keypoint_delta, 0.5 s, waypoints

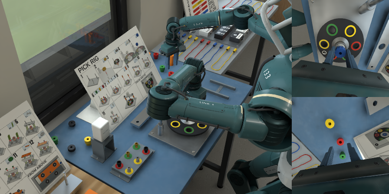R 116 901 1358, 0 100 0, -75 0 -66, 43. L 166 890 1012, 0 100 1, -73 -1 68, 32. Base. Camera 1780, -1 63 78, 100 1 0

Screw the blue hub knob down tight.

R499499500502500499502500500 L500500500544500501460500497 B499500500
